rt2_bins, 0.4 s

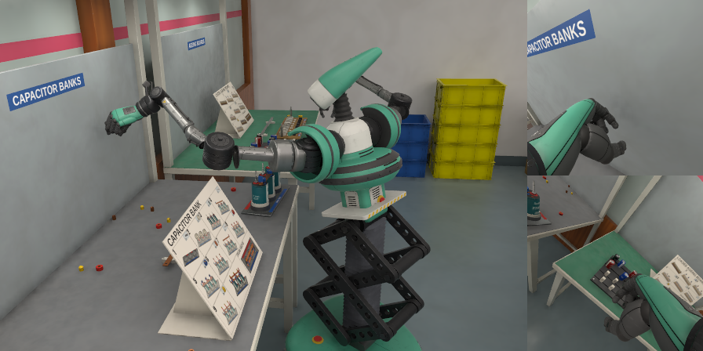R 523 -497 222, 1 0 -100, 76 65 1, 16, tips 15 25 124, 15 69 125, 6 44 74, -10 40 66, -21 39 59. L 680 573 342, 55 13 -82, -19 -94 -27, 14, tips 15 -26 125, 15 -67 125, 6 -44 74, -10 -40 66, -21 -39 60. Base. Camera -856 1372 784, 66 -67 -36, -72 -69 -3

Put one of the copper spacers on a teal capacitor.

0 128 128 128 128 128 128 212 128 128 128 128 128 128 128 128 128 128 128 128 128 128 128 124 144 52 107 112 160 218 128 128 128 128 128 128 128 128 128 128 128 128 128 128 128 128 128 128
